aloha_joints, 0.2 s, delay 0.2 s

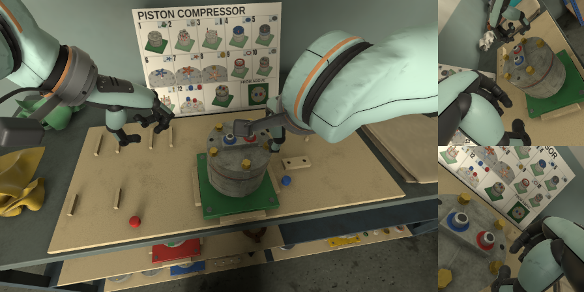R joints 129 65 -92 134 104 -95 132, 447 -98 180, 0 0 -100, 100 -6 0, 11, tips 14 23 90, 15 56 92, 6 37 62. L joints 128 83 -92 131 121 -55 31, 422 109 216, 0 0 -100, -52 85 0, 11, tips 15 -23 91, 14 -56 92, 5 -37 62. Torso joints 155. Base. Head -1 37. Camera 206 0 460, 63 -1 -78, -2 -100 1
[2.233, 1.452, -1.601, 2.283, 2.120, -0.968, 0.543, 0.14, 0.015, -0.023, 0.091, 0.014, -0.056, 0.092, 0.005, -0.037, 0.062, 2.247, 1.128, -1.611, 2.342, 1.820, -1.655, 2.305, 0.14, 0.014, 0.023, 0.090, 0.015, 0.056, 0.092, 0.006, 0.037, 0.062, 0.155, 0.000, 0.000, 0.000, -0.017, 0.646]

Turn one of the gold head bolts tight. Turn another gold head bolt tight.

[2.353, 1.127, -1.671, 2.311, 1.740, -0.981, 1.302, 0.14, 0.015, -0.022, 0.091, 0.014, -0.056, 0.092, 0.005, -0.037, 0.062, 2.063, 1.260, -1.426, 2.305, 1.734, -1.371, 1.613, 0.14, 0.014, 0.023, 0.091, 0.015, 0.056, 0.092, 0.006, 0.037, 0.062, 0.154, 0.000, 0.000, 0.000, -0.017, 0.645]
